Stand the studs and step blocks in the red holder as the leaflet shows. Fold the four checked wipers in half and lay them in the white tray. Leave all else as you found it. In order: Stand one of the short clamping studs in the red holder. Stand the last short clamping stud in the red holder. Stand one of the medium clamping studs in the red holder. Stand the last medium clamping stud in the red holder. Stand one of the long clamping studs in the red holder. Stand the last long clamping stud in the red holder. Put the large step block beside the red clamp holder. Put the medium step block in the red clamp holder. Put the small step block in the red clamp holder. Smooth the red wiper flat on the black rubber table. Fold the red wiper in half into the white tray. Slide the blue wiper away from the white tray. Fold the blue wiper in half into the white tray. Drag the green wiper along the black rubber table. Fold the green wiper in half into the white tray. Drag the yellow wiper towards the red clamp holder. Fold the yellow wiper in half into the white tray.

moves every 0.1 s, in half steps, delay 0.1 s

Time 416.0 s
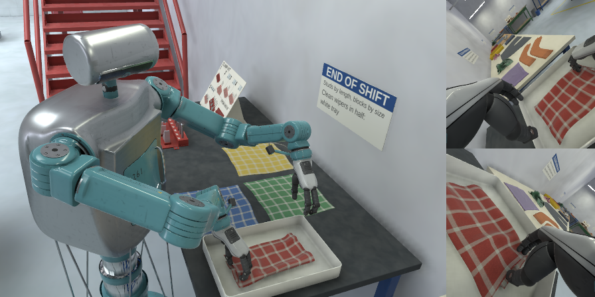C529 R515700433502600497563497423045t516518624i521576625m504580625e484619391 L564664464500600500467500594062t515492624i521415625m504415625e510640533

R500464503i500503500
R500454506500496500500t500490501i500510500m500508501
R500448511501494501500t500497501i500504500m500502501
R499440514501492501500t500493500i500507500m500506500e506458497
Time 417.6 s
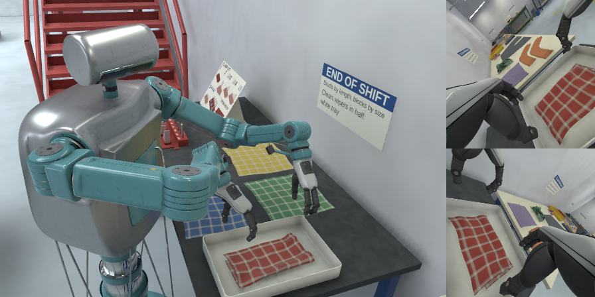C529 R515667440501600499574499433083t515498625i521596626m504595626e485599388 L564664464500600500467500594062t515492624i521415625m504415625e510640533

R502504493500496500500 L490504501500490500500t500502500
R502506487501494501500 L483506502500484500500i500497500m500497500
R502508482501490501500 L477510502501478501500t500502500
R504512475500486503500 L471514504501474501500t500503500i500498500m500498500
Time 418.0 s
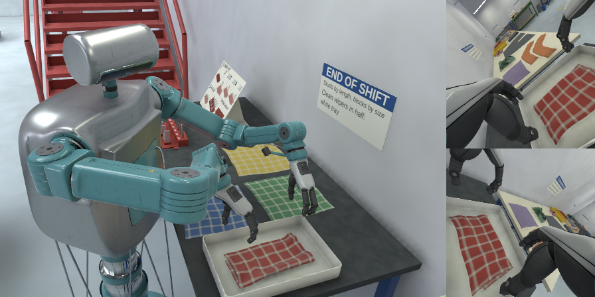C529 R515668437500600500577500436083t515498625i521596626m504595626e484599385 L561665464500600500457500590066t515494624i521412625m504412625e508643535

R506512471500484503500 L466516504501470501500
R506512471501484501500 L464516506501466501500t500503500i500498500m500498500
R506512471501484501500 L464516503501466501500
R506512471501484501500 L464516503501468501500t500503500i500497500m500497500
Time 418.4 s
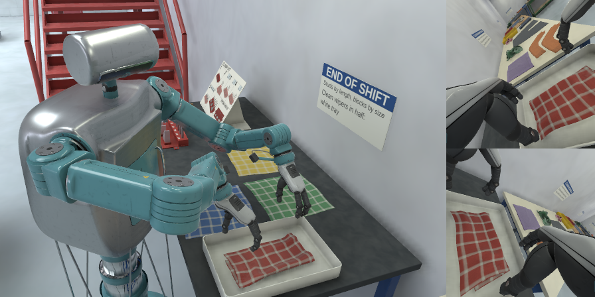C529 R516670432498600500583501444083t515498625i521596626m504595626e482599379 L555668465499600501440499580071t515496624i521410625m504411625e504647538

R506512471501484501500 L466516504501468501500t500502500
R506512471501484501500 L464516506501468504500t500503500i500497500m501497500
R506512471500484503500 L463516504501468504500
R506512471501484501500 L464516503501466501500t500503500i500498500m500497500
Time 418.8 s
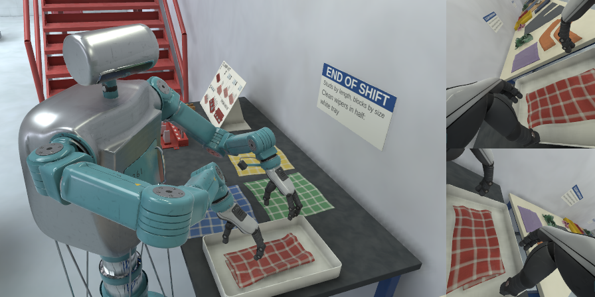C529 R518673426497600501589503455083t515498625i521596626m504595626e478599371 L547671466497600501423497563076t515499624i522407625m504408625e499652539

R506514471501484501500e480496472 L464516503501466501500i500498500
R503514470501484501500 L463516504503468503500t500502500i500498500m500497500
R504510472501486501500 L464516506503468503500
R505510473501486501500 L469514504501472501500m500499500
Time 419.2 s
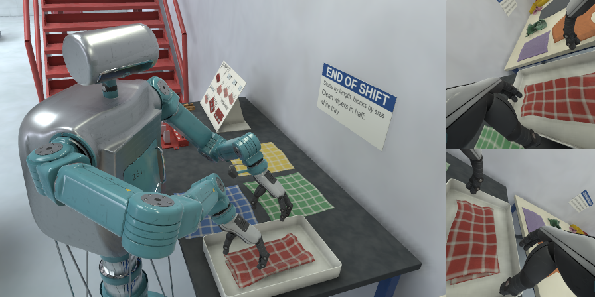C529 R518676420496600501594505466083t515498625i521596626m504595626e473599365 L539674467495600501410495543082t515502624i522405625m504405625e495657537

R505510476500488500500 L473512503501476501500
R504508483500492500500 L480508502501482501500
R502504490501494501500 L487506501501488501500
hold
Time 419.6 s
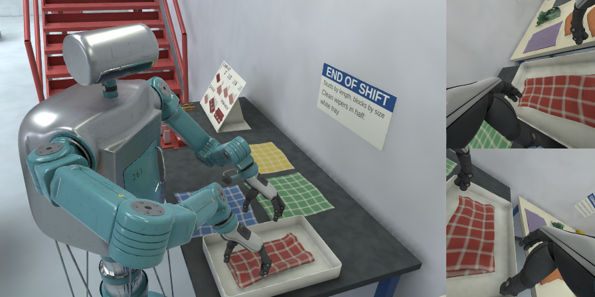C529 R519677416495600501596505473083t515498625i521596626m504595626e470599360 L534677467494600501404494528083t515502624i522405625m504404625e491661535

hold
R500500500
L500500500
hold
B498500503
B492498512
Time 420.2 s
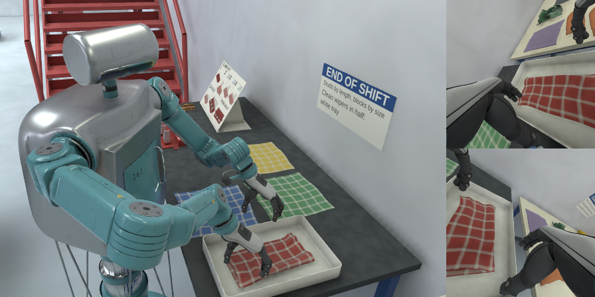C529 R519677415494600502596506474083t515498625i521596626m504595626e469599360 L534677467494600501404494526083t515502624i522405625m504404625e491661534

B483496526
B474493539
R496498501499500499500 B466491551
B460490560
